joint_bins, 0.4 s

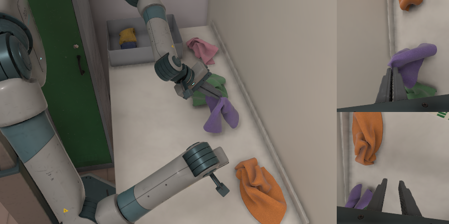R joints 7 29 8 111 52 -99 -86, 532 -353 150, 28 37 -88, -95 -5 -32, 30. L joints 74 4 -108 93 25 -81 16, 679 -85 196, 73 0 -69, -69 0 -73, 4. Torso joints 937. Base. Camera 258 -855 1029, 20 65 -73, 95 -30 -1

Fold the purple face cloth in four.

128 128 128 128 128 128 128 60 110 123 109 131 92 114 152 0 128 128 128 128
